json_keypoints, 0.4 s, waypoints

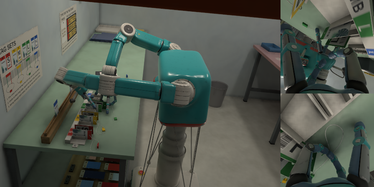R 415 -3 10, 0 -1 -100, -99 -11 0, 0, tips 0 -6 111, 85 0 117, 0 6 112, -87 0 116. L 480 54 97, -70 -33 -64, 68 0 -74, 13, tips 0 13 111, 96 0 109, 0 -13 111, -96 0 109. Base. Camera 227 1302 788, 0 -89 -46, -100 -5 8
{"right": {"points": [414.4, -2.3, 130.3, 424.8, -2.2, 10.4, 405.0, -4.3, 10.3], "thumb": [0.0, -5.7, 111.4], "index": [84.9, 0.0, 117.2], "middle": [0.0, 6.1, 111.5], "ring": [-87.1, 0.0, 116.1]}, "left": {"points": [563.2, 93.6, 173.7, 490.8, 53.6, 85.2, 468.6, 53.7, 109.3], "thumb": [0.0, 13.3, 111.1], "index": [95.9, 0.0, 108.9], "middle": [0.0, -12.8, 111.3], "ring": [-95.8, 0.0, 108.9]}, "base": [0.0, 0.0, 0.000]}

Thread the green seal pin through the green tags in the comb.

{"right": {"points": [403.5, 0.5, 142.0, 430.3, 1.8, 24.6, 410.6, 0.5, 21.8], "thumb": [0.0, 1.0, 106.2], "index": [77.6, 0.0, 120.9], "middle": [0.0, -2.6, 104.8], "ring": [-79.8, 0.0, 120.1]}, "left": {"points": [563.0, 93.7, 173.9, 490.7, 53.7, 85.5, 468.6, 53.8, 109.5], "thumb": [0.0, 13.5, 111.4], "index": [95.8, 0.0, 108.4], "middle": [0.0, -12.6, 111.5], "ring": [-95.9, 0.0, 108.5]}, "base": [0.2, 0.0, 0.000]}
